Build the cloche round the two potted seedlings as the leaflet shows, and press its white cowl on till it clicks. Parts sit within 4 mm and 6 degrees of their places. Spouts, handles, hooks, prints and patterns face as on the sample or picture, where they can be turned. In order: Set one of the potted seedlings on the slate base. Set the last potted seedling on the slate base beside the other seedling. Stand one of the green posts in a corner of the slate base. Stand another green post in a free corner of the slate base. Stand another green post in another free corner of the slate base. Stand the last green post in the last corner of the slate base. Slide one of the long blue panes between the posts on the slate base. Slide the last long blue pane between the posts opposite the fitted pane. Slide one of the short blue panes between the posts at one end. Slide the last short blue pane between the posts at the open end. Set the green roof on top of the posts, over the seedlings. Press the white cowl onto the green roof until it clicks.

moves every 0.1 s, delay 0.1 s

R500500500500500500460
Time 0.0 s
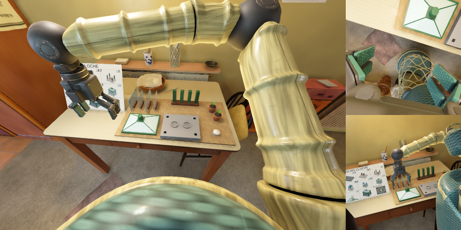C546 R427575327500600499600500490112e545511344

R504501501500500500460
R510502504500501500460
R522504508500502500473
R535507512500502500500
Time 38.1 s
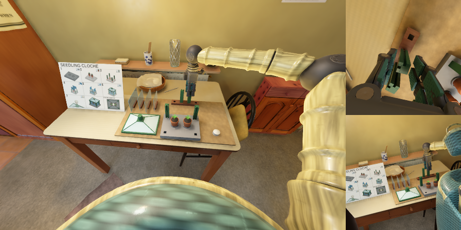C546 R524609410501600499505499400038e617541336

hold
hold
hold
hold
R500493500
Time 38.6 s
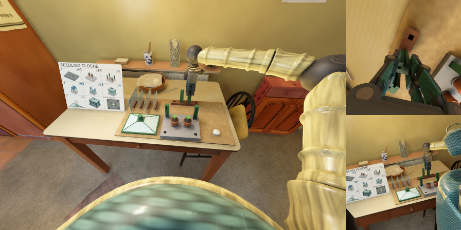C546 R524609410501600499505499400021e617541336

R500485500
R500471500
R499460499
R499452497500499500500
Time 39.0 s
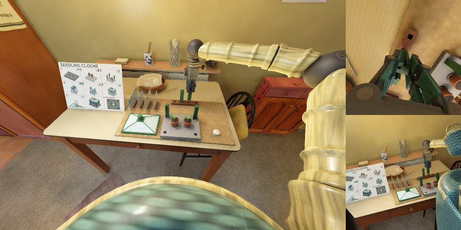C546 R524600410500600499505499400021e617538335

R499451493500496500500e500482493
R501458483500490500500
R502469471500483500500
R502480460499477500500
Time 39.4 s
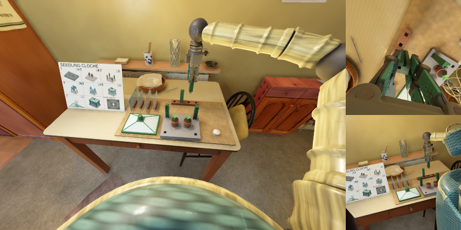C546 R525581405500600500516500401021e617530332

R501487452499472500500
R501492449499470500500
R502494448499470499500e522504485
R501494448499470499500
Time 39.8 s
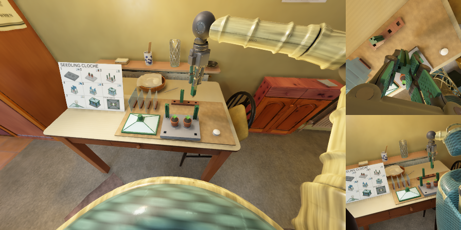C546 R525576385500600500555500416021e626528324

R501494447499469500500
R501494447499469500500
R502494447499469500500
R501496449498470500500e515506488
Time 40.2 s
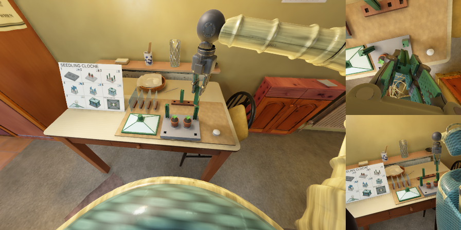C546 R526573362500600501586500449021e635529318

R501501451498472500500e513509491
R501513460499477500500
R501525470499483500500
R500536483499490500500
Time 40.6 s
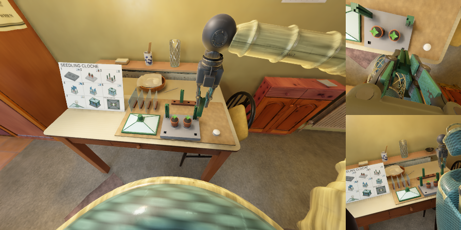C546 R527576343500600501599500484021e641532313

R500541494499495500500
R499542499e503522506
R499539500e502522506
R500530500
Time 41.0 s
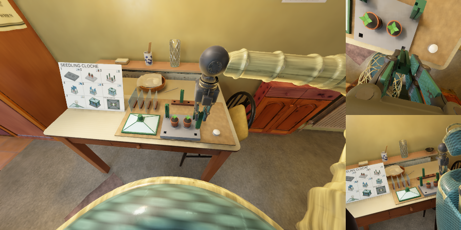C546 R526593340500600499600500492021e643540314

R500519500
R499508499
R499502500
hold
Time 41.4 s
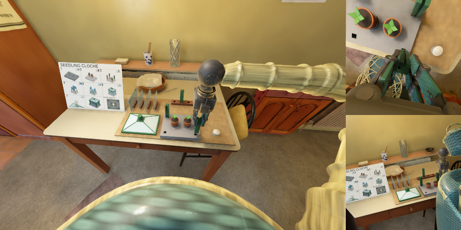C546 R526600340500600500600500491021e643545315

hold
R500504499
R500508499
R500509500
R500508500
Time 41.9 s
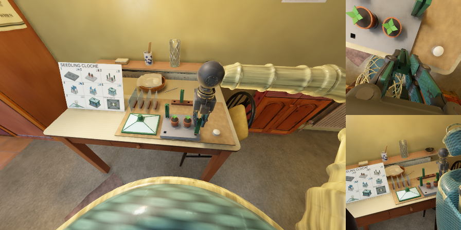C546 R527602340500600499600500491021e644546315

R500508500
R499508500
R499508500
R500509500
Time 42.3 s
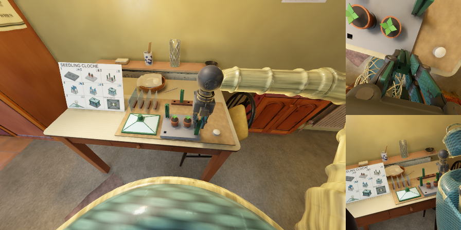C546 R527605340500600499600500491021e644547316

R500509500
R500510500
R500512500
R500515500
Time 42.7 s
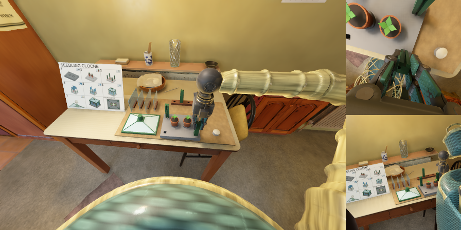C546 R527607340500600500600500491021e644548316

R500518500
R500520500e500513503
hold
R500519500
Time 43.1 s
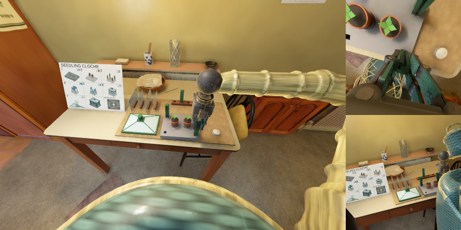C546 R527608340500600501600500491022e644549317

R500517500
hold
hold
R500511500
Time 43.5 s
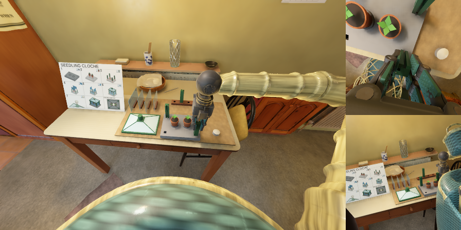C546 R527609340500600500600500491021e644549317

R500507500
R500504500
R500501500499500500517
hold
hold
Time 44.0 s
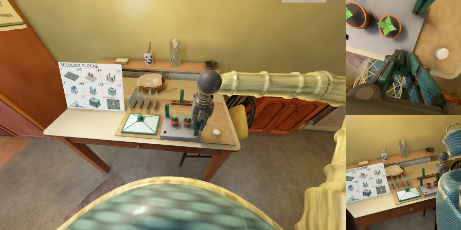C546 R527609340500600500600500491022e644549316

hold
hold
hold
R500493500
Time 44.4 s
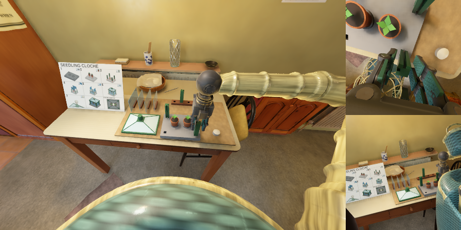C546 R527609340500600499600500491038e644549316

R499485500
R498476503500501500500
R497471509e496488501
R495477521500501500500e492492506
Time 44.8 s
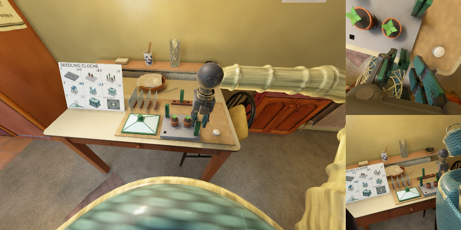C546 R526601341500600499600500491038e643546316

R493487533500502500500e486496512
R491495544500503500500e483498516
R489498550500503500500e480500519
R488499552501503500500e478501520
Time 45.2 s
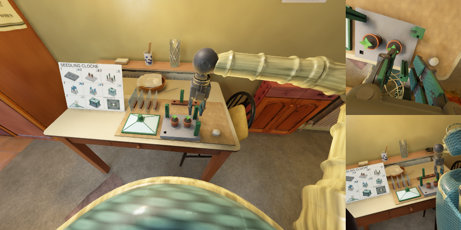C546 R523596356500600499599500487038e638544320

R488499552501503499500e478501520
R489499551501503499500
R488499552501503500500
R488499552501503500500
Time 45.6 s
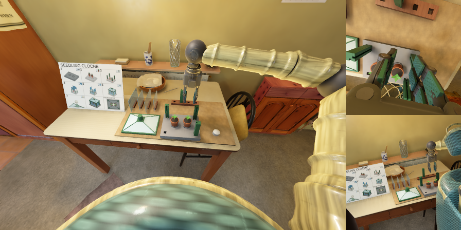C546 R519596379500600499599499483038e628544329

R489499552501503500500
R489499551501503500500e472504519
R489499548501503500500
R491501539
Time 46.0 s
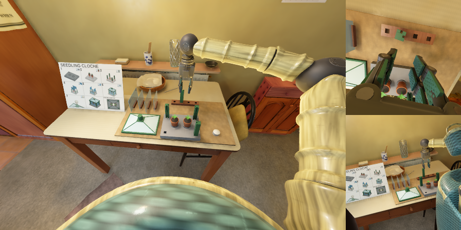C546 R514595401500600498598499479038e616544337

R494503528502501500500
R497508515502501500500
R499511506
R499508501
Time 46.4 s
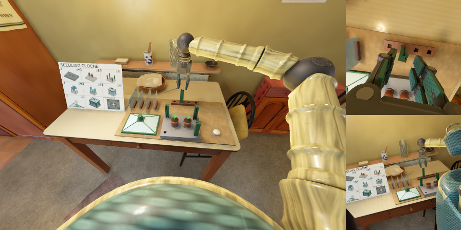C546 R512597411500600499597499477038e608545342

hold
hold
R500500500
R500501500
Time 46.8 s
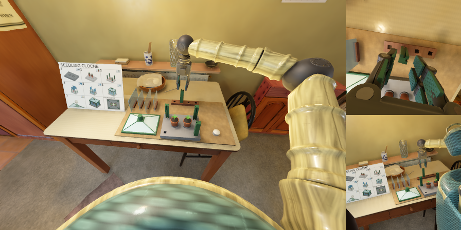C546 R512599412500600499597500477038e608546342

R500506500
R500511500
R500517500500501500500
R500520500
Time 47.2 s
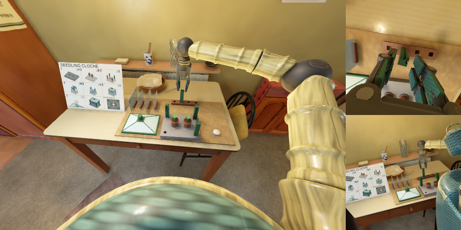C546 R512602412500600499597500477038e609547342

R500518499
R500514500
R500507500
hold
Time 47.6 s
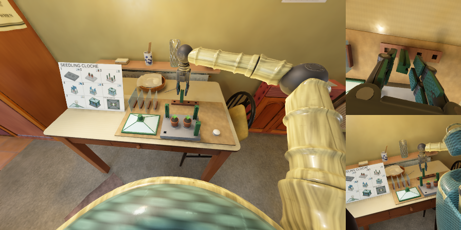C546 R512609412500600499597500476038e609550343

hold
R500500500500500500462
hold
hold
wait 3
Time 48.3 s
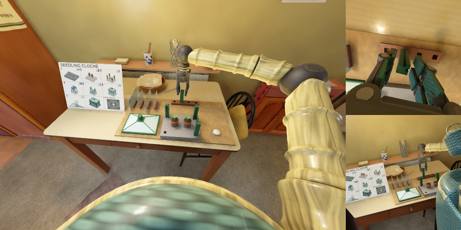C546 R512609412500600499597500476035e609551343

hold
hold
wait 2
R499493500
R499485500
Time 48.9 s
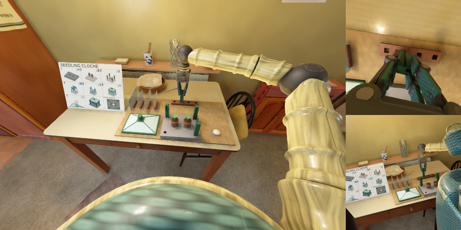C546 R512609412500600499597500476021e609550343

R499472499e498490499
R499461498
R498455494
R495456487500499500500
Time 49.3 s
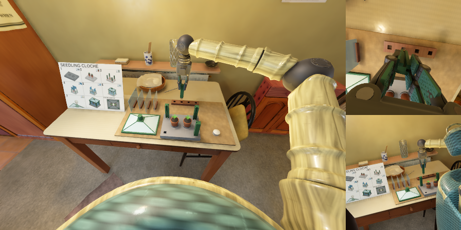C546 R512596411500600500597500476021e609546342

R490464475500498500500
R486474465499498500500
R483483458499497500500e504491495
R482488454499497500500
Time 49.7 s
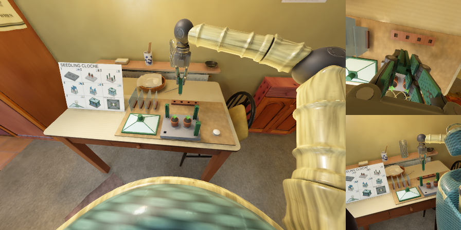C546 R507582399500600500598500478021e609537340

R482491452499497500500
R481491452499497500500
R481491452499497500500
R481491452499497500500e496492499
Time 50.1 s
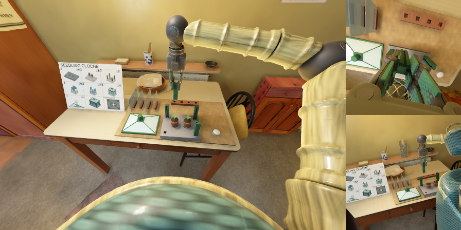C546 R499578379500600500599500483021e610533337

R481491452499497500500
R481491453499497500500
R481493453499497500500
R482498456500497500500
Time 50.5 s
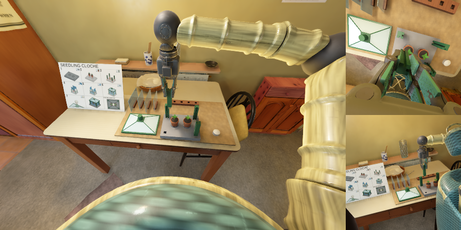C546 R491573358501600500599499488021e608528337

R485511464499497500500
R489523474
R494535486499499501500e499517508
R498540495e500523509
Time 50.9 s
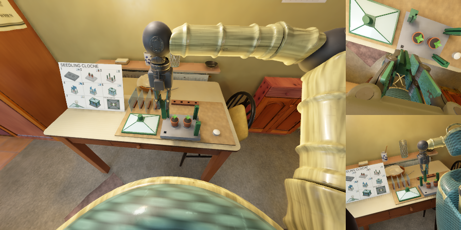C546 R485580345501600500600499491021e604526338

R499542499
R499539500
R500530499
R500519500
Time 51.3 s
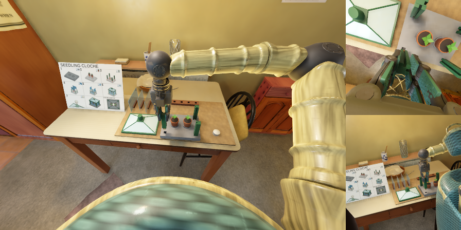C546 R485597344500600499600500491021e604535341

R500508500
hold
hold
hold
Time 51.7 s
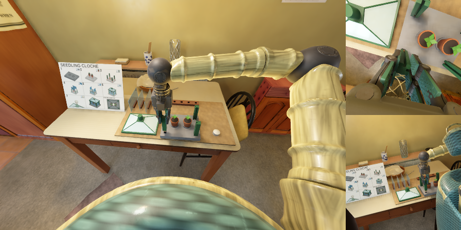C546 R485600344500600499600500491021e604537342

R500504500
R500508500
R500510500
R500509500
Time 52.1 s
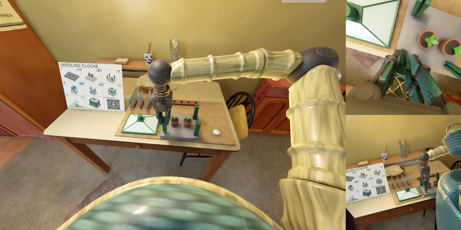C546 R485603344500600499600500491021e604538342

R499508499
R499508499
R499508500
R499509500500500499500
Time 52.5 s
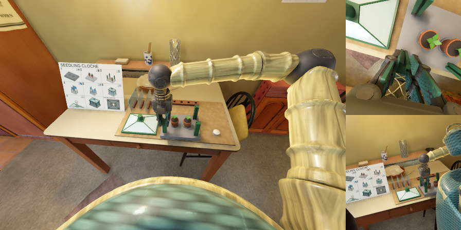C546 R485606344500600500600500491021e604539343

R499510500e499507503
R500511500e499510503
R500511500e501508502
R500514500
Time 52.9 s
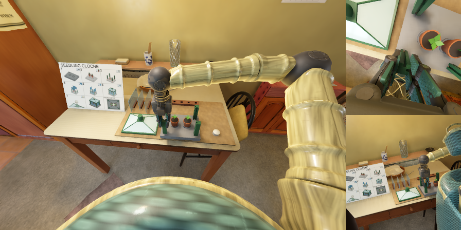C546 R485608344501600500600499491021e603541344

R500517500
R500520500
hold
hold
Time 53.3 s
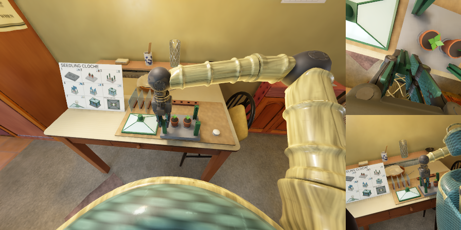C546 R485608344501600501600499491021e603541344

R500516500
R500511500
R500506500
R500502500499500500517
R500501500
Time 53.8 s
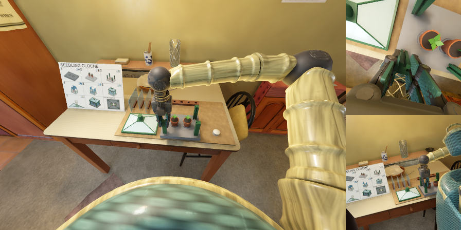C546 R485607344501600501600499491021e603540344

hold
hold
hold
hold
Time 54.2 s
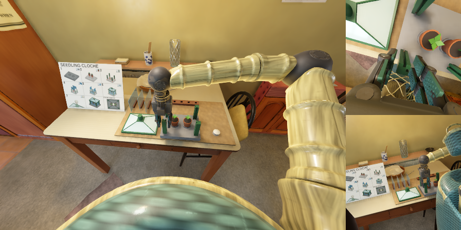C546 R485608344501600500600499491038e603540343

R500493500
R499484500
R497474502
R494469506500500500490
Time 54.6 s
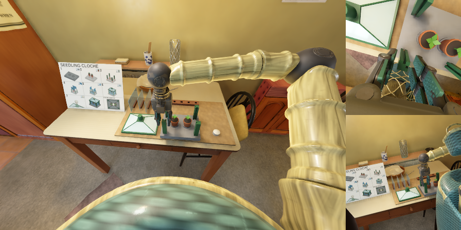C546 R484603344501600500600499491038e603539343

R487474516e486491503
R478485525
R470497534500501500500
R466502539
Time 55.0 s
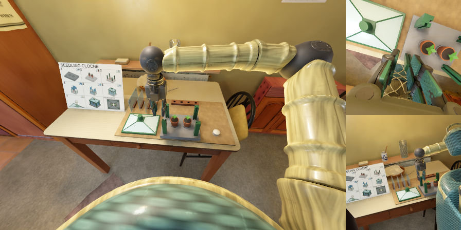C546 R478594352501600500600499491028e598534344

R464504541
R464505541
R464505542
R464505542
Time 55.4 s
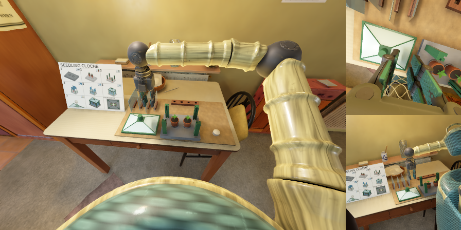C546 R463595370501600499600499490028e582536350

R464505542501501501500
R464505541e458511509
R465505541
R465505541
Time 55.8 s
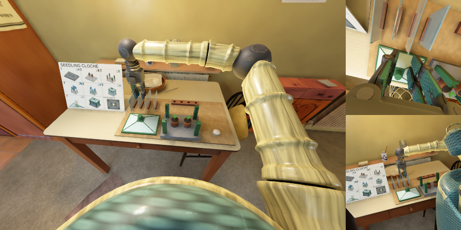C546 R447597388500600499599499490028e564539354

R465505541
R466505539501501500500
R472506532
R479506523
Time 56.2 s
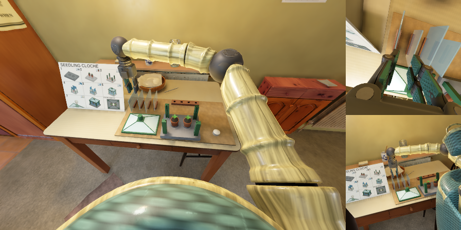C546 R433599405501600498599499489028e543543356

R489509513
R496512506
R499509502
hold
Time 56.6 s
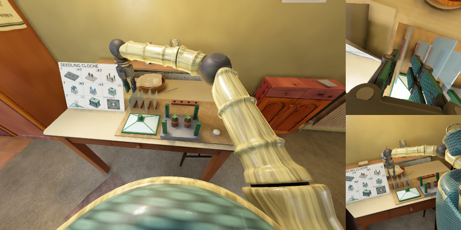C546 R429603410501600499599499489028e534546356

hold
hold
R501506499500499502500
R501512497501499504500
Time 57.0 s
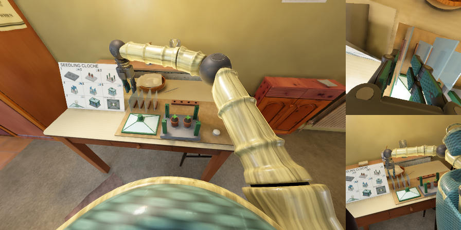C546 R428603410500600499599500489028e534546356

R501519497501499504500
R500522498
R499522500
R499517500
